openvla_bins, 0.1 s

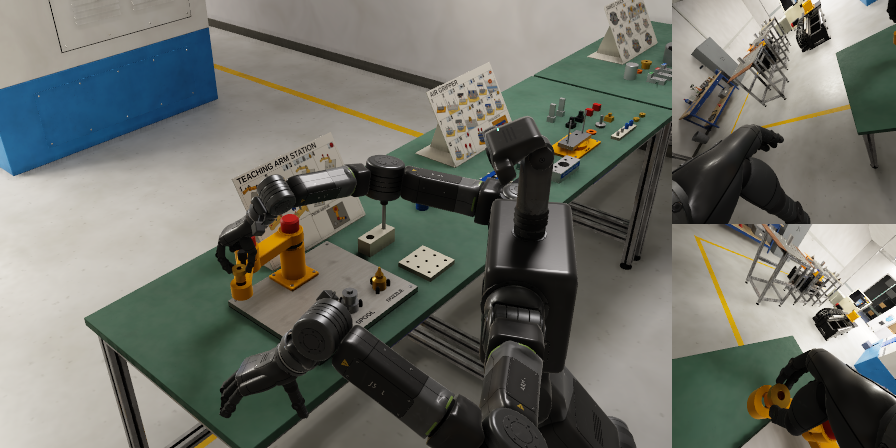R -232 103 1657, 3 84 54, -99 -5 14, 28, tips 15 24 124, 23 66 125, 6 67 125, -10 43 56, -22 42 51. L -111 297 1134, 3 85 53, 97 10 -22, 96, tips 15 12 123, 21 -106 124, 4 -106 125, -13 -107 122, -28 -104 102. Base. Camera 1234, -3 -85 -53

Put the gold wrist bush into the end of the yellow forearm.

128 129 129 128 128 128 35 128 128 128 128 128 128 128 128 128 128 128 128 128 128 128 128 128 128 128 128 128 255 128 128 128 128 128 128 128 128 128 128 128 128 128 128 128 128 128 128
